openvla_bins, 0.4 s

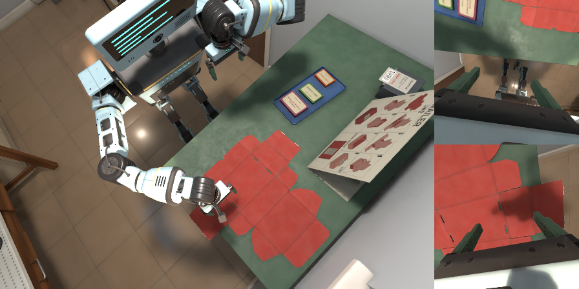R 22 221 870, 32 39 86, -72 69 -4, 110. L 38 -277 805, 16 33 93, -80 60 -7, 110. Base. Camera 966, -16 -33 -93

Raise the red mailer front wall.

137 126 124 118 125 129 255 128 128 128 128 128 128 255 128 128 128
